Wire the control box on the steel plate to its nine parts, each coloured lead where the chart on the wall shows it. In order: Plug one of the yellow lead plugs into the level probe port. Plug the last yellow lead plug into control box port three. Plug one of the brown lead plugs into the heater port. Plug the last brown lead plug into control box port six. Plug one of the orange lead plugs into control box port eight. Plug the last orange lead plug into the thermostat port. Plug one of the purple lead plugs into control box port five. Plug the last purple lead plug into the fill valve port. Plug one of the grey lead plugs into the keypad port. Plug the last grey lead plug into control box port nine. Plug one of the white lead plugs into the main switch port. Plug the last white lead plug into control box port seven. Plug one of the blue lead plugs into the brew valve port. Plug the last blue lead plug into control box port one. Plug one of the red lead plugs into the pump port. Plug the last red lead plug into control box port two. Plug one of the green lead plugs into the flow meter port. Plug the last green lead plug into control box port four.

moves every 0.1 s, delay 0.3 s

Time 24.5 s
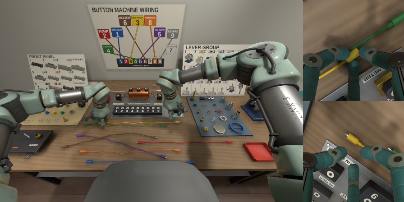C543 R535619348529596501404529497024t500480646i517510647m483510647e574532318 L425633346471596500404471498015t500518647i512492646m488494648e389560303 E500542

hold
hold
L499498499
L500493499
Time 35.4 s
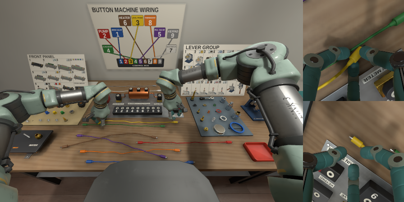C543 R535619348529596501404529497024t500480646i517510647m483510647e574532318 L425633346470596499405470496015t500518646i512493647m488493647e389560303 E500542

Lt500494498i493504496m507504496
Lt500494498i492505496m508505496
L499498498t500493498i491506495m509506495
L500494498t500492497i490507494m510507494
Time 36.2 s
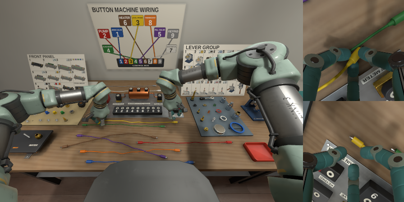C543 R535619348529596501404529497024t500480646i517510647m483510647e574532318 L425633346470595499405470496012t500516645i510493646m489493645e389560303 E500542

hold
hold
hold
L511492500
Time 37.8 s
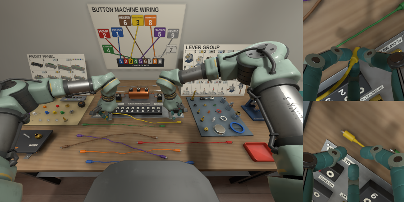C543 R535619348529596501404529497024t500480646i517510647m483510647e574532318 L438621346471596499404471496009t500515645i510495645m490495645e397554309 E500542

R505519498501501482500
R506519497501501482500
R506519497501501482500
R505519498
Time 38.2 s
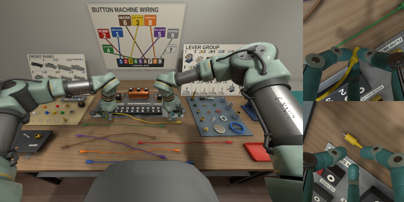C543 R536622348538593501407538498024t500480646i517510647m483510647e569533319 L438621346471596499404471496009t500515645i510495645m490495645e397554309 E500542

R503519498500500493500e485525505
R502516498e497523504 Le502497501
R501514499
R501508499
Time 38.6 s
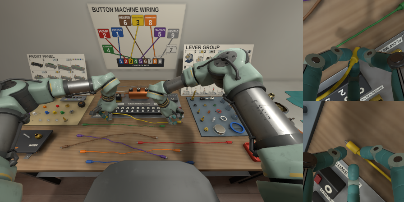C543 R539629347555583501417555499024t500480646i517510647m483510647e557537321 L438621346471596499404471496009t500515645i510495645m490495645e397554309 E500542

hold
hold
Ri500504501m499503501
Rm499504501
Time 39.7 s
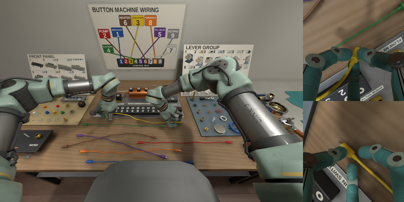C543 R539633347557582501418557499022t500480646i517507646m483507646e557543322 L438621346471596499404471496009t500515645i510495645m490495645e398553309 E500542

R504491498500500514500i500499500m500499500 Lt500490495
R506495498500500518500i500496499m500496499 L501498498
R507497499500500519500
R507498499500501519500
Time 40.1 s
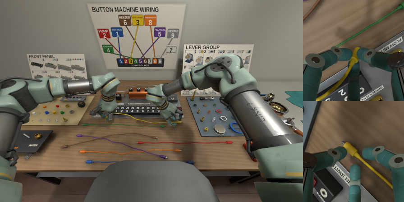C543 R539630347555584500416555499027t500480646i518514648m482514648e559540321 L438621346471596499404471496009t500515645i510495645m490495645e398553308 E500542

R506501499500501515500
R504505499500500510500
R502509499
R500510499
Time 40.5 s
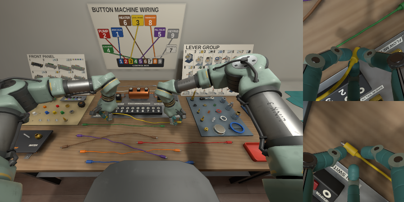C543 R540630347537593500407537499025t500480646i518511647m482510647e573540320 L438621346471596499404471496008t500514645i510495645m490495645e397553309 E500542

R501509499
R504505499
R507504499
R510503499
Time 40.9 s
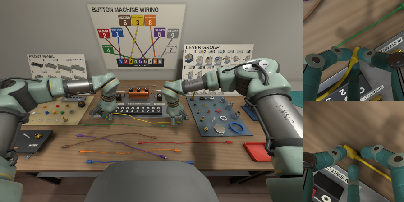C543 R540633347529596500404529499025t500480646i518510647m482510647e579543319 L438621346471596499404471496008t500514645i510495645m490495645e397553309 E500542

R510503499t500500501
hold
hold
Rt500498502
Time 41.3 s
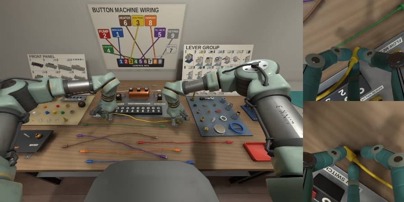C543 R542633347529596501404529499025t500480646i518510647m482510647e580543319 L438621346471596499404471496008t500514645i510495645m490495645e397553309 E500542

Rt500498501i496498500m504498500
Ri496497500
Ri495497500m505497500
R502502499t500499501i498498500m503498500
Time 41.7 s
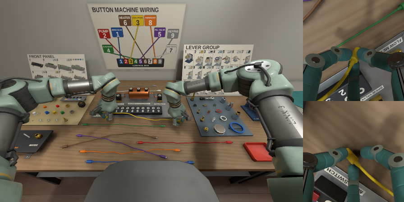C543 R543633347529596501404529499023t500482646i517510647m482510647e581543318 L438621346471596499404471496008t500514645i510495645m490495645e397553309 E500542

Rt500503499i496498497m504498497
Rt500504498i495497496m505497496
Rt500504499
Ri496498498
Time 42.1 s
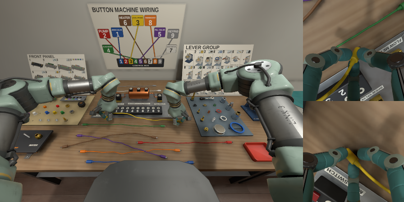C543 R543633347529596501404529499015t500482646i512507646m487507647e581543318 L438621346471596499404471496008t500514645i510495645m490495645e397553309 E500542

R501501498i496497498
Rt500503499m505496498
R502501498
R502497499
R501493499t500504499i495497498m506496497
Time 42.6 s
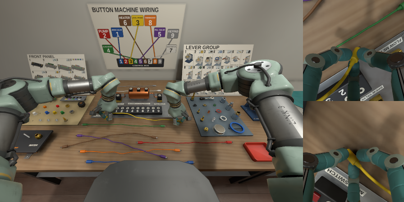C543 R543633347529596500404529499013t500484645i512507645m488507645e581543318 L438621346471596499404471496008t500514645i510495645m490495645e397553309 E500542

R496485499t500505499i494496497m507495496
R491476498t500506498i492496496m508495496 L502496497
R484460497t500507497i491496495m509495495 L510482489501500500500
R482447495t500507497i490495495m510495495 L519467480502501500500
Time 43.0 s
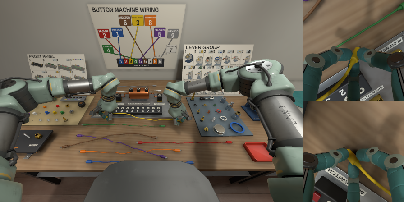C543 R543633347529596500404529499013t500483645i512506645m488507646e582543318 L438621346471596499404471496008t500514645i510495645m490495645e397553309 E500542

R486438487501500500500i489495494m511495494 L527454473503502500500
R494437476502501500500t500508497i488495494m512494494 L531450470503502500500
R504440466503501500500t500509496i487494493m513494493 L532449469503502500500
R510443460503501500500 L532449469
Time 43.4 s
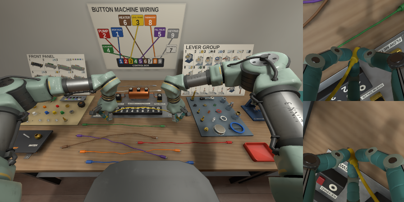C543 R539622347529596500404529499009t500486645i511505645m489505645e580536317 L441617343471596500404471496008t500514645i510495645m490495645e398550308 E500542

R513445457503501500500 L532449469502501500500i487506492m512506493
R513447457503501500500 L530451470502501500500
R511455463503501500500 L525458474502501500500
R508465471 L519468480502501500500
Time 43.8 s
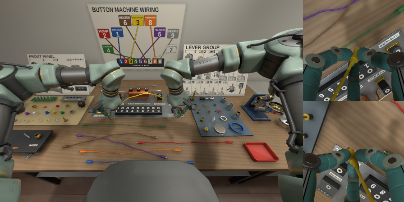C543 R539603338529596503404529501008t500487645i510505645m490506645e584522312 L451601334471596504404471498008t500514645i510495645m490495645e401541310 E500542

R505479482501500499500 L511481488
L505491494
hold
L500498499
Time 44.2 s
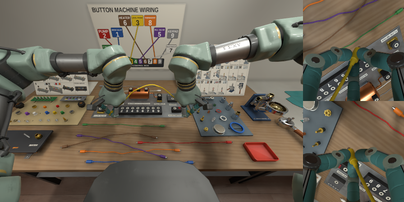C543 R542588326528596507404528503008t500487645i510505645m490506645e590512304 L459587326471595507404471498008t500514645i509495645m490495645e407531311 E500542

Rt500509495i487495493m513495493
hold
hold
hold
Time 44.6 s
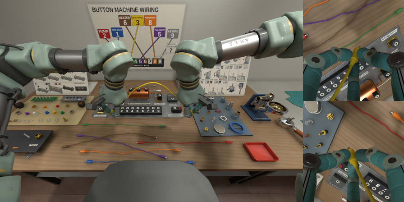C543 R543585324529595507404529502008t500487645i510505645m490506645e591510303 L460585325471595507404471498008t500514645i509495645m490495645e408530311 E500542

R499499499
hold
hold
hold
hold
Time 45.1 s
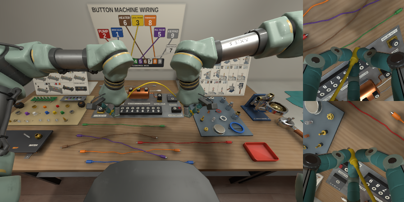C543 R543585324529595507404529502008t500487645i510506645m490506645e591510303 L460585325471595507404471498008t500514645i509495645m490495645e408530311 E500542

R495501505500504501500 L502500516502495495500
R490504511499508501500 L505501533503490490500
R486506516499511501500i486495493m513495493 L507503549505485486500
R485507519499512500500 L507504554505483484500
R485507519499512500500 L507504555506483484500
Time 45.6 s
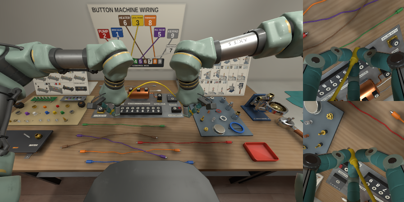C543 R542586325529596506404529504008t500487645i510506645m490506645e590510303 L461585327473596507404473496008t500514645i509495645m490495645e408530311 E500542

R485507518499512500500 L507503553506483484500
R485507517499511501500 L508503553507483484500
R485507518499512501500 L508503553507483484500
R485507518499512501500 L508503553506483484500
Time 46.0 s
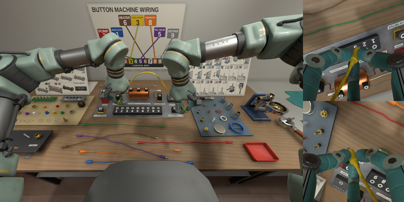C543 R537588331529596501406528517008t500487644i510506645m490506645e585513307 L464587344489599509403491477008t500514645i509495645m490495645e406537312 E500542

R486507519499512501500 L508503554506483484500
R486507518499511500500 L509504556506483484500
R486507518499511500500 L510505559506484485500
R485507518499512500500 L512507562506484485500
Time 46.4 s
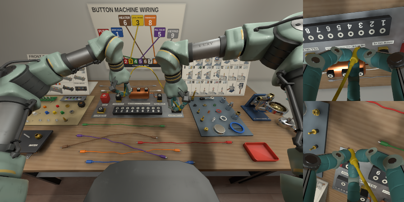C543 R532591337528596495408528529008t500487644i510506645m490506645e579516311 L467588362504599514410510458008t500514645i509495645m490495645e408544314 E500542

R485507518499512501500 L513509563506485486500
R486507518499512501500i485496492m513496493 L516517559506486487500
R486507518499511501500 L519525551505489489500
R489506515499510501500 L519529537504492492500
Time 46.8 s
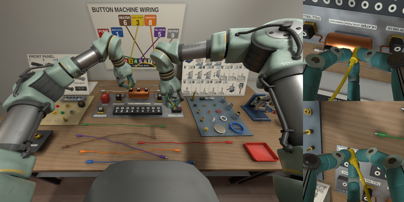C543 R527593343527596490413529540008t500487644i510506645m490506645e572520314 L471590382518596521422527444008t500514645i509495645m490495645e414551317 E500542

R491504511500508501500i486495492 L517527523503495495500
R495502505m514495493 L512517511502497498500
R498500501500502500500
hold
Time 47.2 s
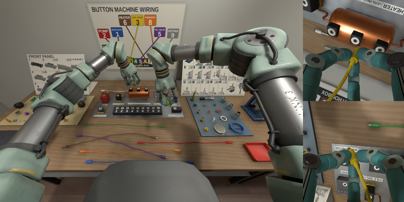C543 R523596349524596485418529550008t500488644i510507645m490507645e565524317 L476598398526592528433538436008t500514645i509495645m490495645e426557321 E500542

hold
L500499498
R500499499
hold
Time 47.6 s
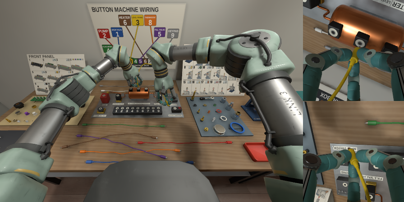C543 R522597350524596484420529552008t500488644i510507645m490507645e563525317 L478602401526592530435540435008t500514645i509495645m490495645e430560321 E500542

hold
hold
Rt500507496 L500498497
hold
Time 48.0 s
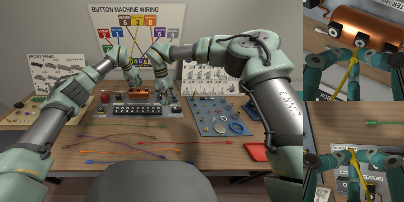C543 R522597350524596484420529552008t500488644i510507645m490507645e563525317 L478602401527592530435540435008t500514645i509495645m490495645e430560321 E500542

Ri485495492 Li488505493m513505493
Rm515496492
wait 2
Rm515495492
L500499499
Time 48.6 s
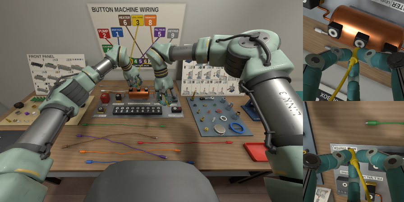C543 R522597350524596484420529552008t500488644i510507645m490507645e563525317 L478602400526592530435540435008t500514645i510494645m490494645e430560321 E500542

L501500501
Rt500506497 L502501502
L502502503
L502502502
L501503500
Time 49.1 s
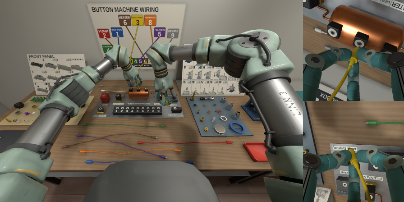C543 R522597350524596484420529552008t500488644i510507645m490507645e563525317 L478602401526592530435540435008t500514645i510494645m490494645e430560321 E500542

L501505499
L500507498
L500508498
Ri485495491 L501508498
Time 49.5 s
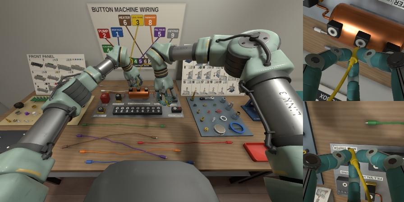C543 R522597350524596484420529552008t500488644i510507645m490507645e563525317 L479603402527592530435540435008t500514645i510494645m490494645e432561322 E500542

L500508498i487506493m512507493
L500508499500500500500
hold
L500507499
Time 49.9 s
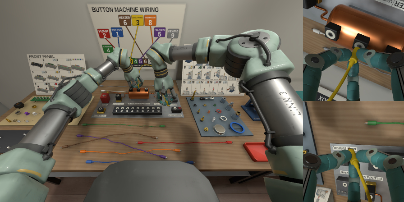C543 R522597350524596484420529552008t500488644i510507645m490507645e563525318 L479605402527592530435540435008t500513644i510494645m490493645e432562322 E500542

hold
Li488508493m514509492
Rm516495491
hold
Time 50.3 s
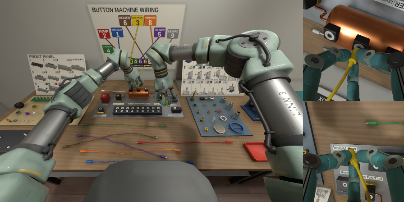C543 R522597350524596484420529552008t500488644i510507645m490507645e563526318 L479606402527591530435540436008t500513644i509493645m490493645e432563322 E500542

Ri484495491
Lt500490495i485510490m517511489
L500505498500500499500t500484491i477515483m524515482
L499506498500500498500t500483490i477515482m525515481
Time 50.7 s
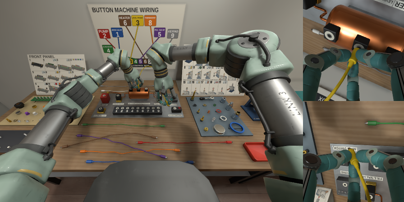C543 R522597350524596484420529552008t500488644i510507645m490507645e563526318 L479606403527591530435540436008t500512644i509493645m490493645e432563322 E500542

Rt500505497 L499508498
L499510498i477515482
L500511499500500499500
L500512499
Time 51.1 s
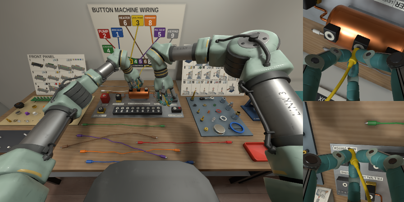C543 R522597350524596484420529552008t500488644i510507645m490507645e563526318 L479606402528591530435541436007t500512643i509493645m490493645e431563322 E500542

L500512499
hold
hold
Lt500485492m525515481
